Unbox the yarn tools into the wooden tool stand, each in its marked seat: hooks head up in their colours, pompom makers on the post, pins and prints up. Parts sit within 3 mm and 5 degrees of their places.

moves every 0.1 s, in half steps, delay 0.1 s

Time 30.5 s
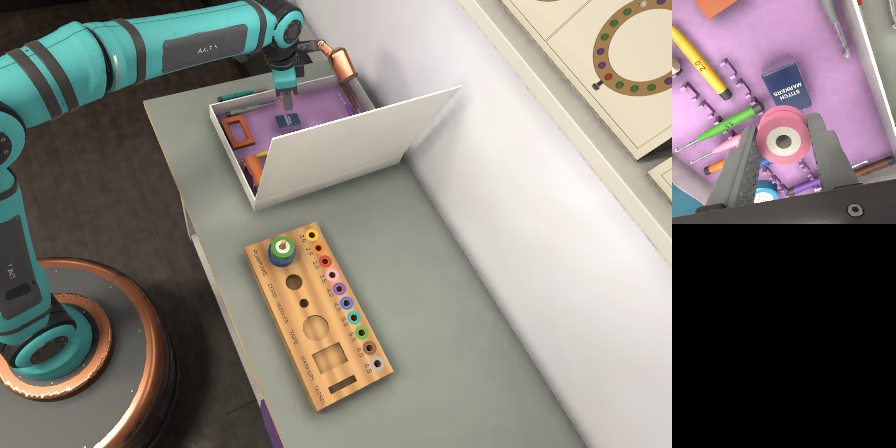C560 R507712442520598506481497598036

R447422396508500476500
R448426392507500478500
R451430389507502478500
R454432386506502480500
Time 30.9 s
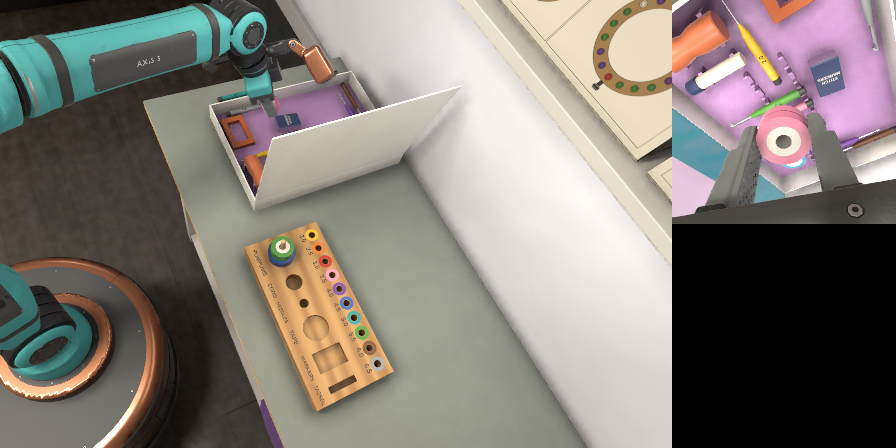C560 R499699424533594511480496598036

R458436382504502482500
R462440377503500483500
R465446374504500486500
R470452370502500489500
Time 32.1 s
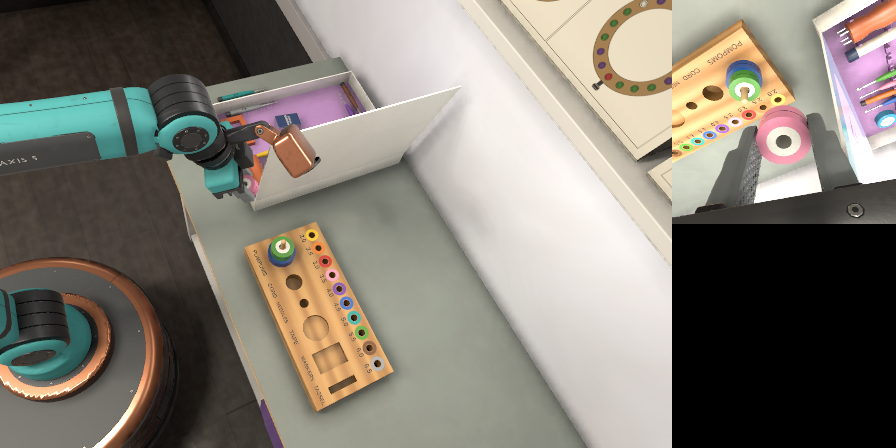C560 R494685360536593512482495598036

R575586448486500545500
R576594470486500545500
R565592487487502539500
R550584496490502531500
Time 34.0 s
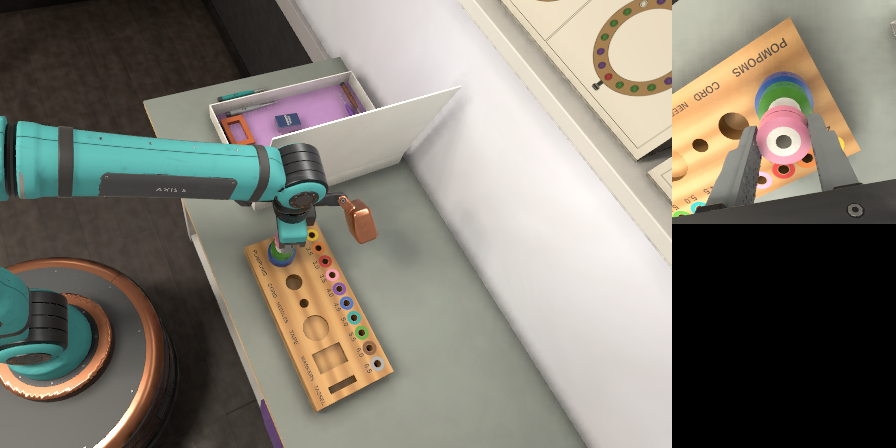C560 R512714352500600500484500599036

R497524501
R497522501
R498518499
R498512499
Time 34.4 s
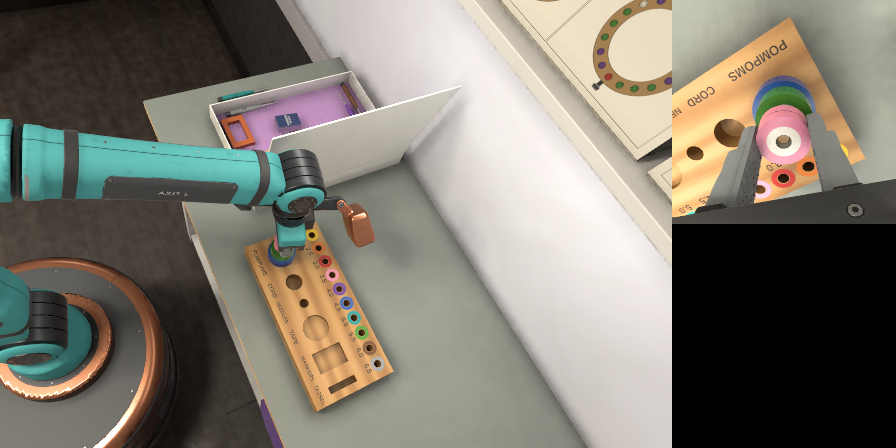C560 R512718352500600500484500599036

R498508499
hold
hold
hold
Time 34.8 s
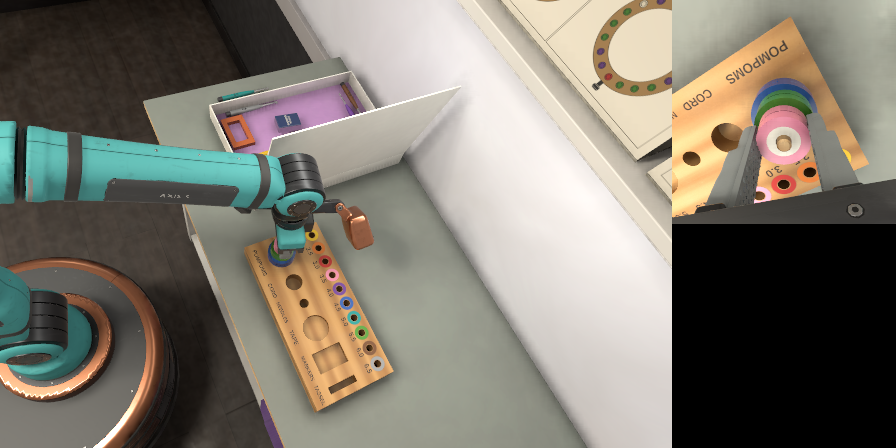C560 R512720352500600500484500599036

R497498501500500500510
R497498501500500500509
hold
hold
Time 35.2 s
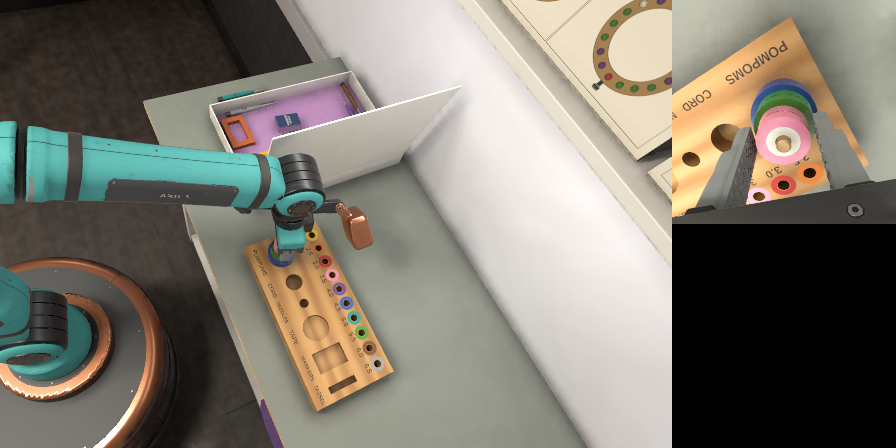C560 R512721352500600500484500599045

R498494499
R498476499
R496456500501502498500
R472452499501514494500
R444460503504526490500
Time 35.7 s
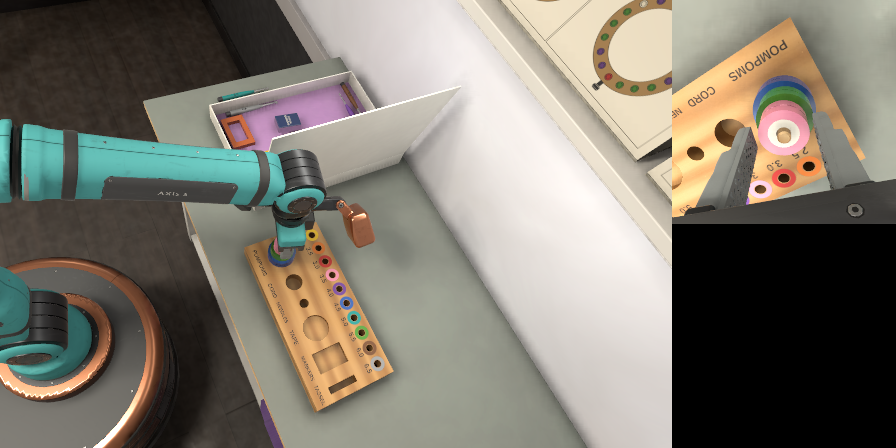C560 R512717352500600500485500599045

R412476513504536486500
R393486527505542484500
R384494545506544483500
R387500559508546484523
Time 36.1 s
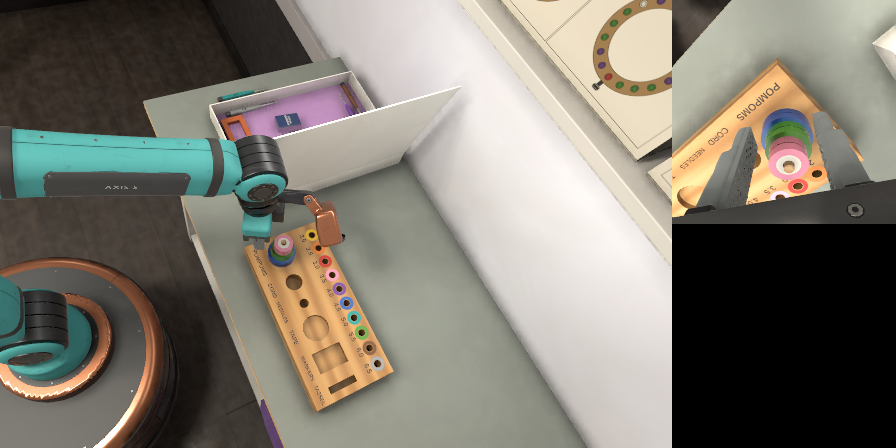C560 R498713355508600502506498600045

R396504576510546485500
R405506591510546488500
R418508604511546490500
R431508615511546493500
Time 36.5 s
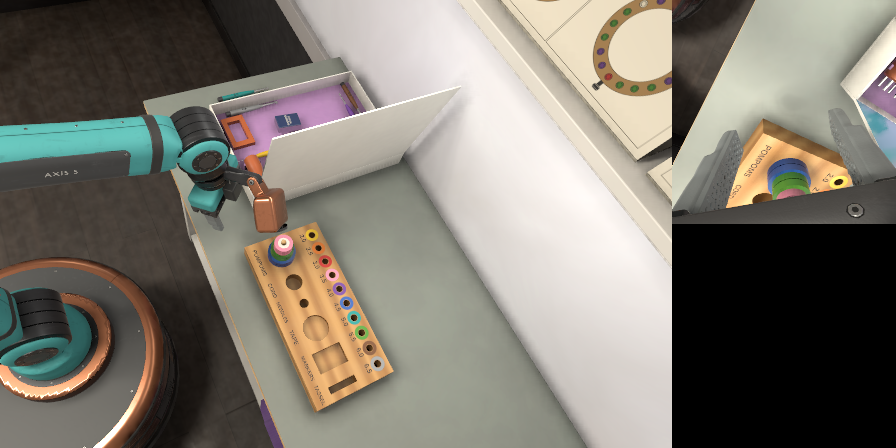C560 R480714367518598503532492594068

R449510626511546497500
R465512634512548500500
R487514638512548503500
R504514640511548505500
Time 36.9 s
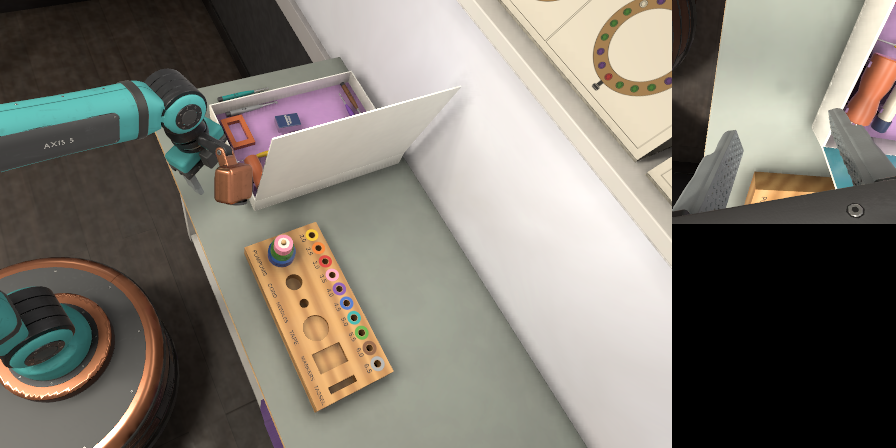C560 R472716388522598503557485581068

R525516636511546509500
R544518634509544513500
R563520625507542516500
R579522615504538517500
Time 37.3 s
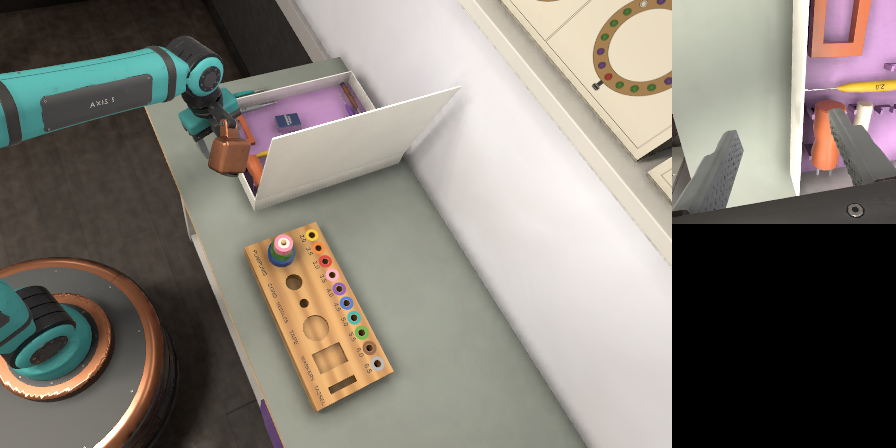C560 R476718411518598502577485562068

R592522605504536517500
R600522593502532515500
R606524583502530515500
R608524577500524514500
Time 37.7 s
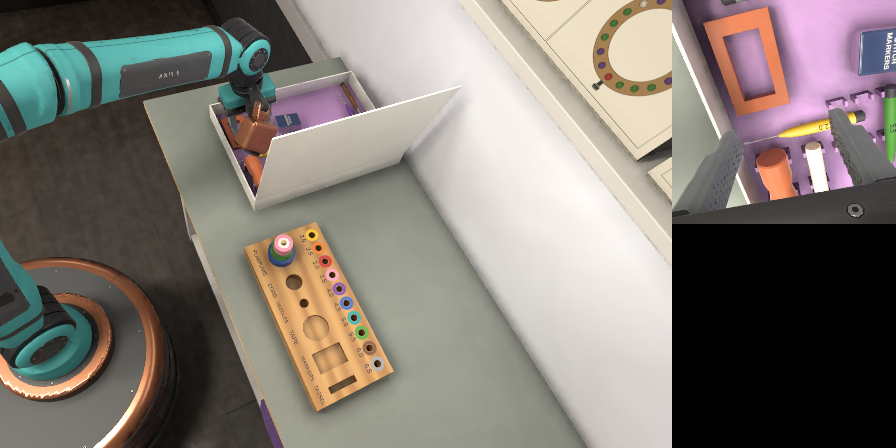C560 R491722429508600501589492544068

R597526571501518513500
R581524563501510510500
R560520552
R538514541501500503500
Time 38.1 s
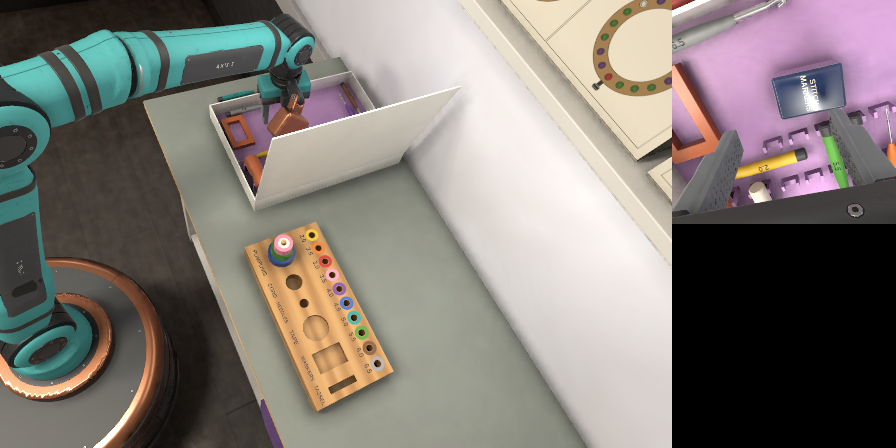C560 R507727441501600500594499535068

R519508526
R508502514500500500500
hold
R500498500
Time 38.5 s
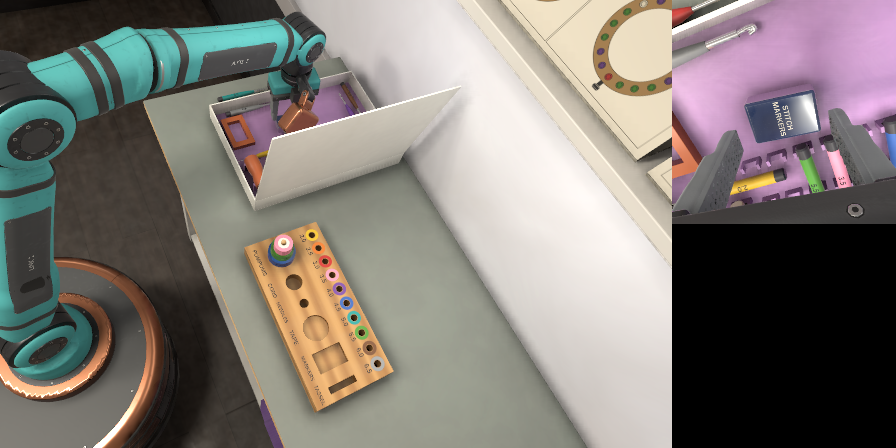C560 R511729446500600500594500535068

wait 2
R498512499
R497526498
R497536498
R499534497
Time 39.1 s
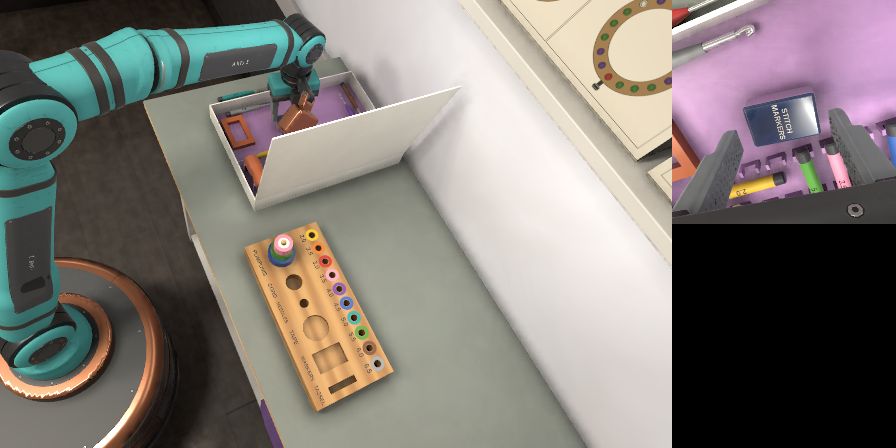C560 R511731446500600500594500535068

R499524497
R499514497
R498506499
R498502499500500500460
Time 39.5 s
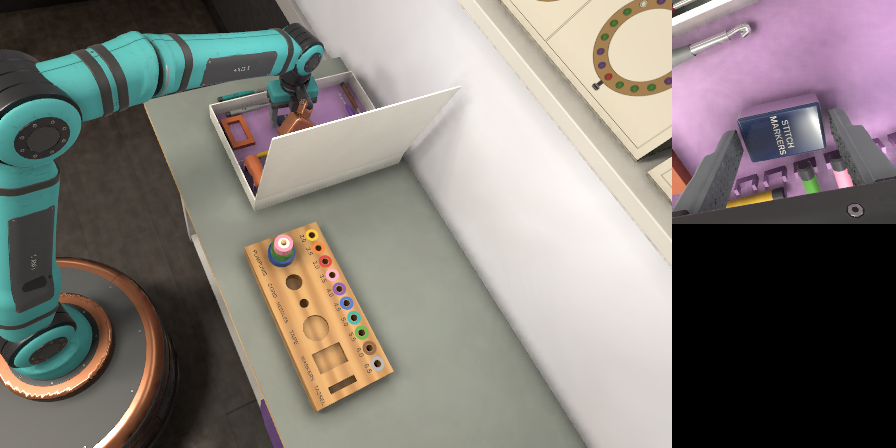C560 R511736446500600500594500535068

R500498500500500500460
R498496499500500500460
R498496499500500500490
R498492499500500500490
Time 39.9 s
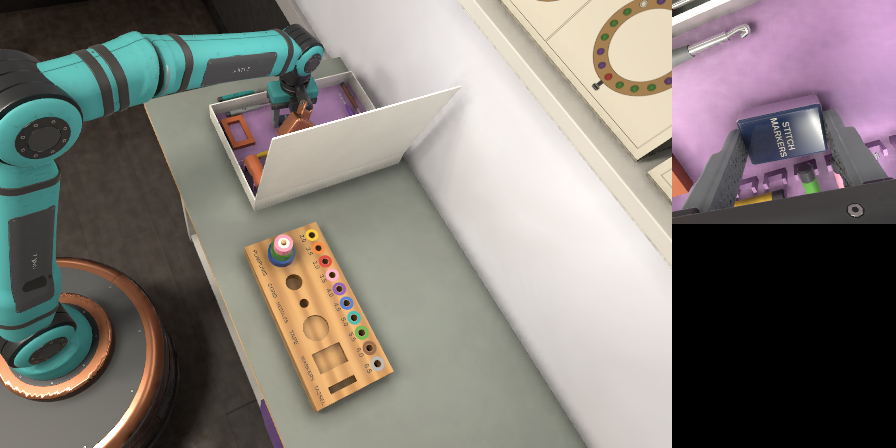C560 R511736446500600500594500535059

R498478499500500500490
R494460494
R473446476499498494500
R447442453498498492500
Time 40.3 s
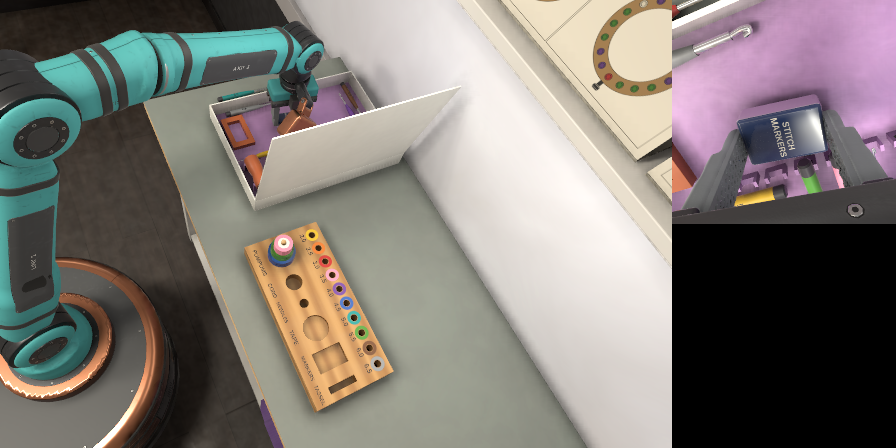C560 R511734446500600500594500535059

R424444429497498489500
R413452413496498488500
R413460401494498487500
R418464394494498487500
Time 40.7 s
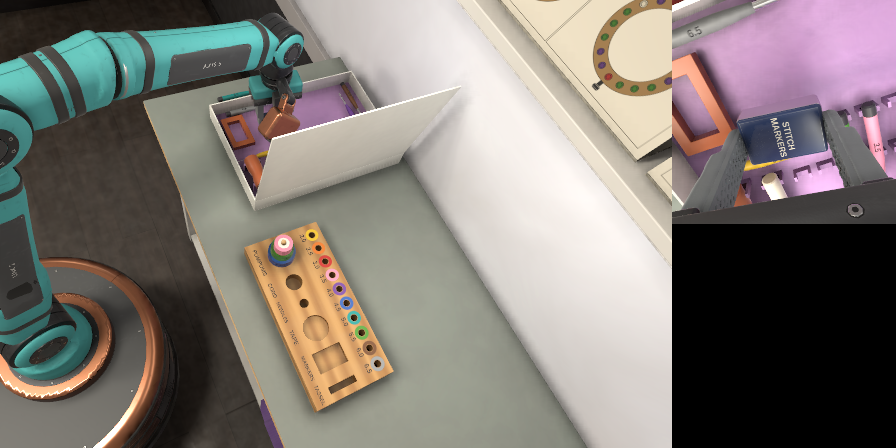C560 R500725436506600499593495536059

R425466387493498489500
R432468382495496490500
R444472375495496490500
R451474370496496491500
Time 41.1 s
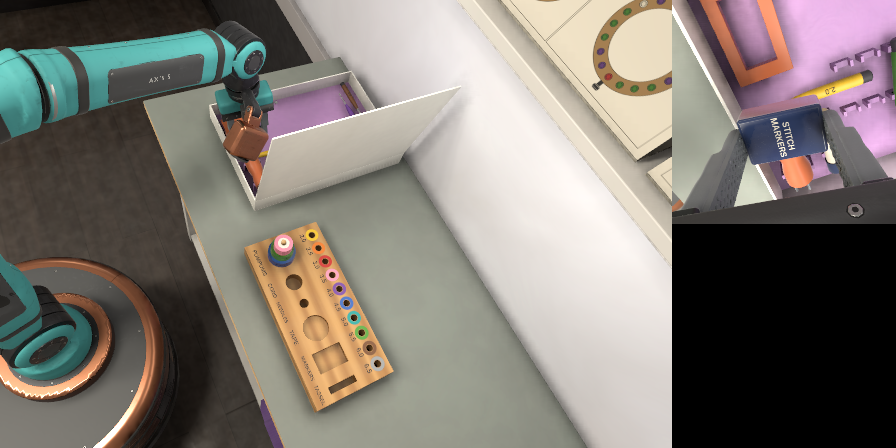C560 R487719417513599496592489537059

R464476366495498492500
R473478363496498495500
R487482362496498495500
R497486361
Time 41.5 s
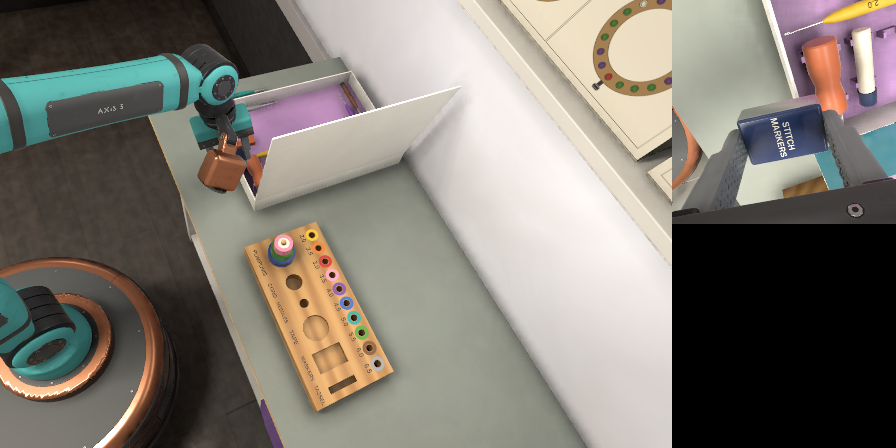C560 R481715395518598495591486539059

R512488361497498498500
R521490362498498499500
R534494363499498502500
R543496367499498502500
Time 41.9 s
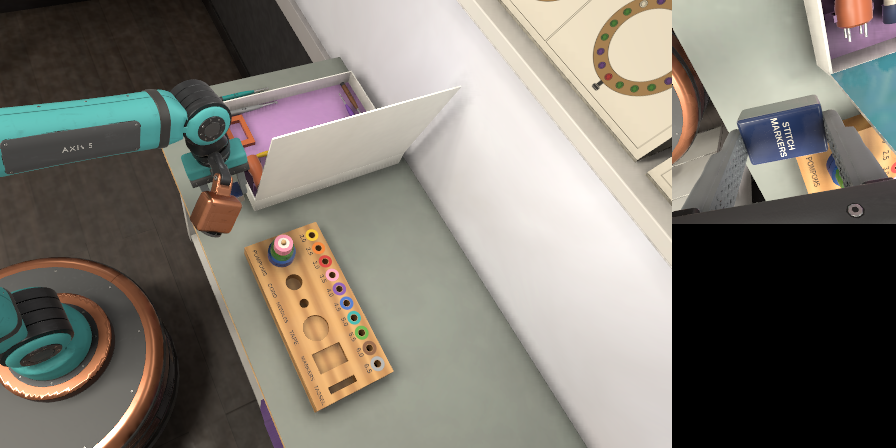C560 R482713372519598494590485541059

R553498370500498504500
R560500375500498504500
R567502379500498507500
R573504380500498507500
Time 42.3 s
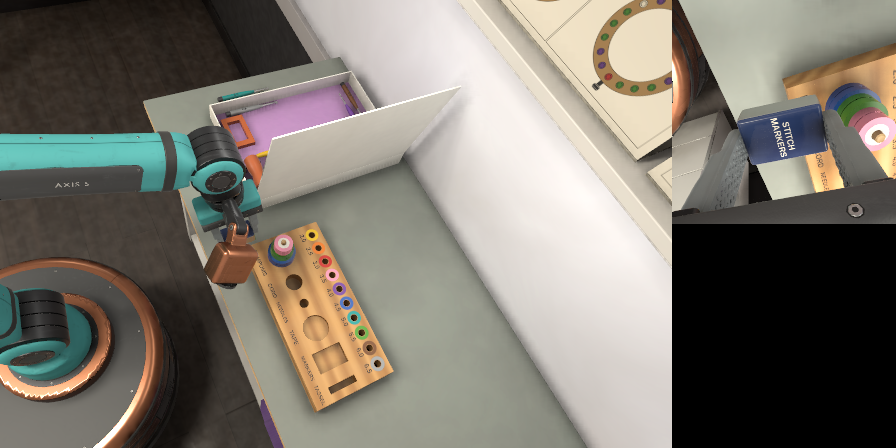C560 R490714350516599496590487542059

R579508385502498508500
R585510388501498510500
R589512393503498511500
R593514398503498511500
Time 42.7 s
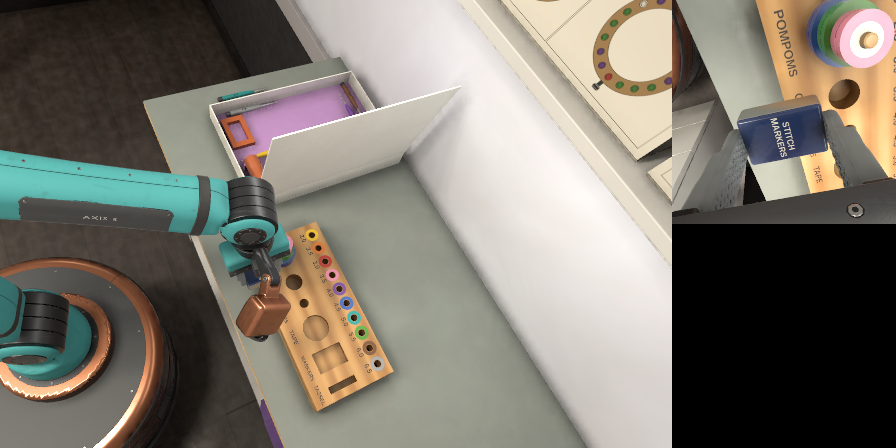C560 R503715331511599497590491543059

R595516401504498512500
R598518403504498512500
R600522409503498514500
R600524416503498514500
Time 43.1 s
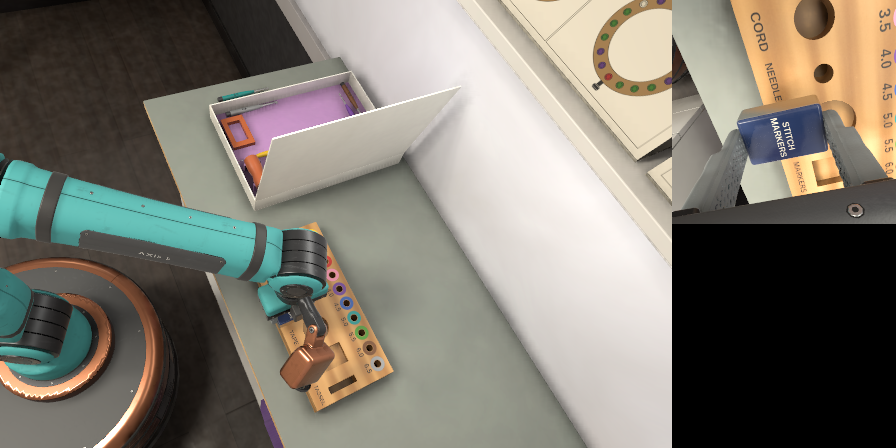C560 R519718315504600500589497545059

R590528429503498514500
R577528442504500512500
R551530461
R530530479502500504500
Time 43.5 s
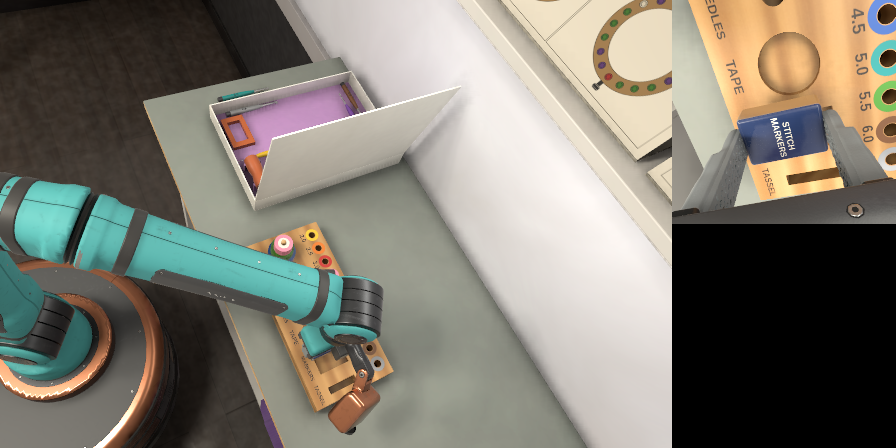C560 R535723302495600502589503546059

R511522490
hold
hold
hold
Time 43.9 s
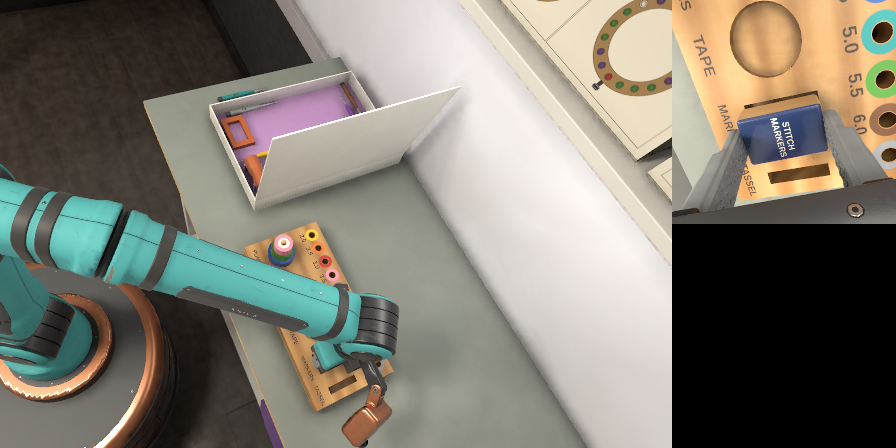C560 R539727299493600503589505546059

hold
hold
hold
R499496502
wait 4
R496498500498498499500
R496500500
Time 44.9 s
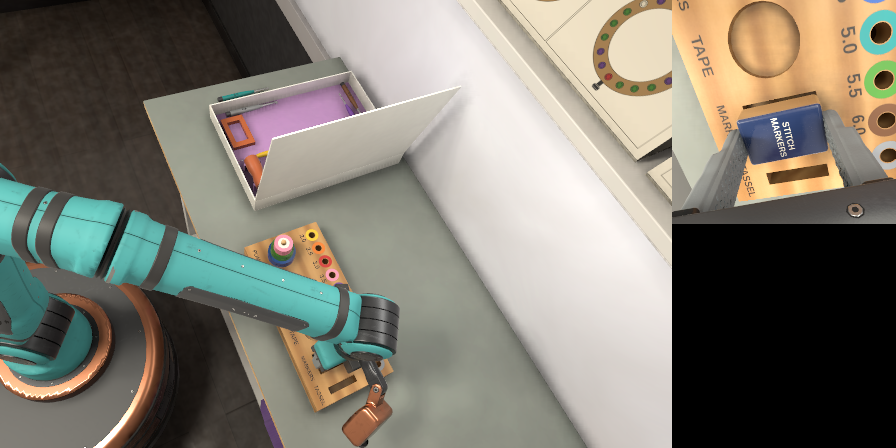C560 R539727299493600503589504546059

R496504500
R497506501498500499500
R500506500498500496500
R503504499497500493500
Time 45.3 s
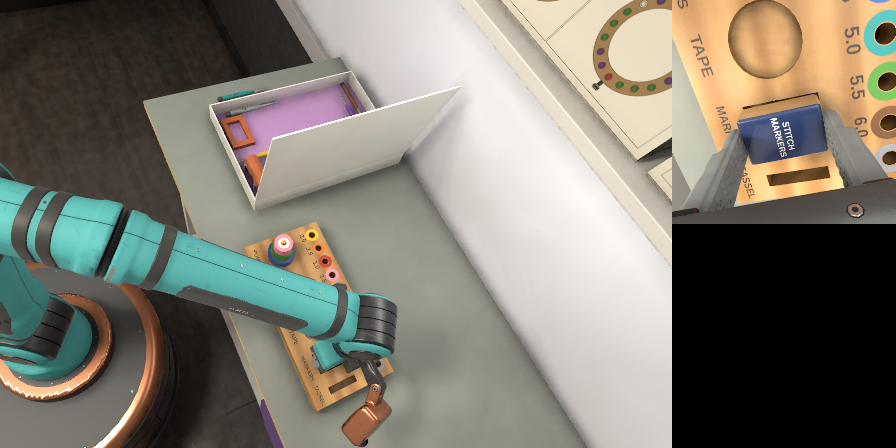C560 R539728299494600502589504546059

R500504500496500491500
R498504499496500488500
R497506501496500491500
R497508501
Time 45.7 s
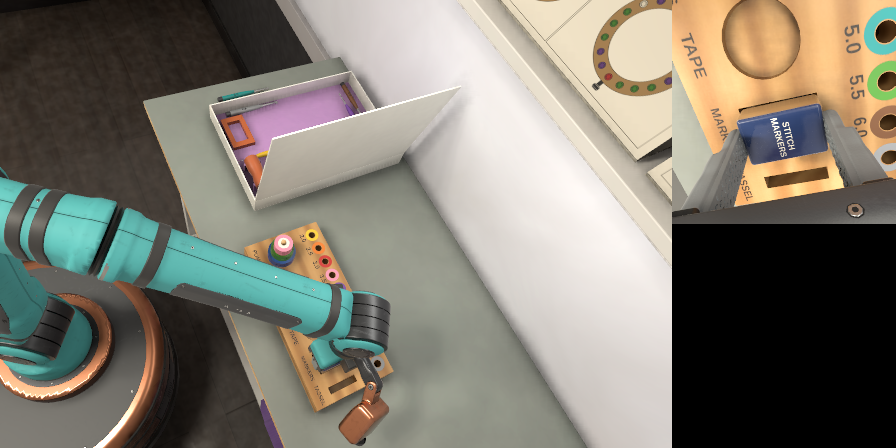C560 R539729299499600500589501546059

R496508502
R497508501
hold
hold
